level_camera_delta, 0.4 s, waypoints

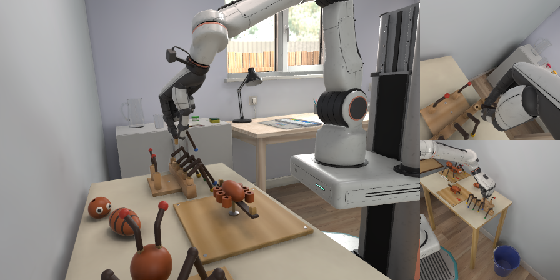R -100 134 745, 1 100 0, -70 1 71, 0, tips 22 54 176, 23 80 178, 9 64 90, -14 61 80, -31 60 73. Base. Camera 992, -1 21 98, 100 5 0

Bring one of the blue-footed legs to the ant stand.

R514481463499450501501t502516495i503485494m500500500r500500500l500499501
